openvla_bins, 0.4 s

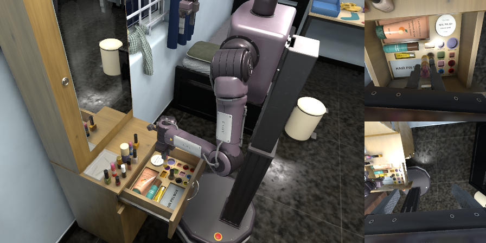R 21 -443 1193, -8 73 68, 41 -60 69, 110. L -80 162 1229, -8 73 68, 55 -54 64, 20. Base. Camera 1730, 8 -73 -68

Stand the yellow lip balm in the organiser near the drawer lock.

128 128 128 128 128 128 255 183 172 150 125 149 146 33 128 128 128
